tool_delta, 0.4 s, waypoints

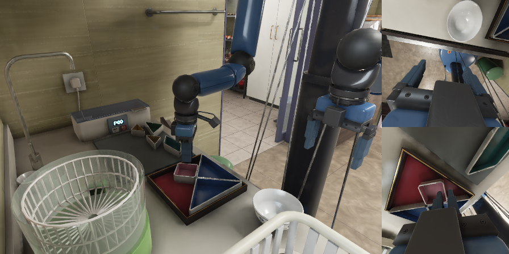R -17 411 649, 0 100 0, 17 0 99, 14. L 315 287 465, 0 100 0, -58 0 82, 94. Base. Camera 473, -1 43 90, 100 1 0

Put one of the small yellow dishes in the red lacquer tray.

R546542478500500523500 L500500500 B500500500
